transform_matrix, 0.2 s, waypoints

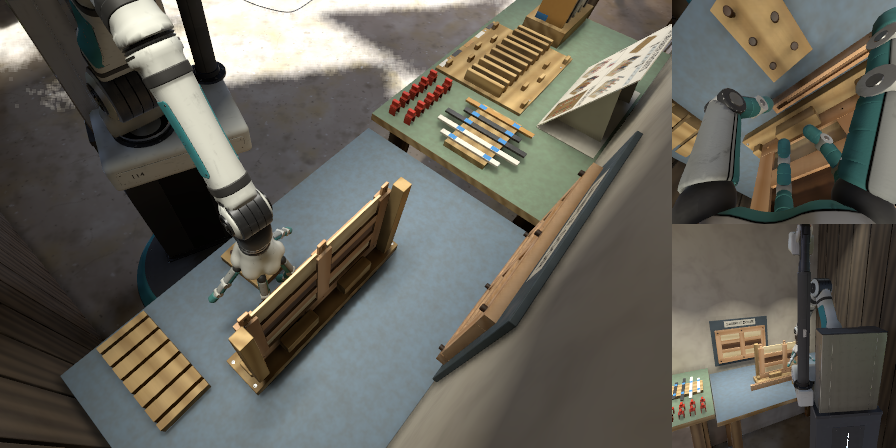R 470 121 137, 0 1 -100, 93 37 0, 52, tips 0 -34 146, 113 -37 129, 20 27 146, -20 27 147, -109 -35 133. Base. Camera 845 70 934, -46 27 -85, 44 89 5
matrix: -0.372 0.928 -0.003 0.470 0.928 0.372 0.008 0.121 0.008 0.000 -1.000 0.137; gripper: 0.052; thumb: 0.000 -0.034 0.146; index: 0.113 -0.037 0.129; middle: 0.020 0.027 0.146; ring: -0.020 0.027 0.147; little: -0.109 -0.035 0.133
base: 0.000 0.000 0.000

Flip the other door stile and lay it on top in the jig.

matrix: -0.372 0.928 0.002 0.486 0.928 0.372 0.005 0.115 0.003 0.004 -1.000 0.104; thumb: 0.000 -0.034 0.147; middle: 0.020 0.027 0.147; ring: -0.020 0.028 0.147; little: -0.113 -0.037 0.128
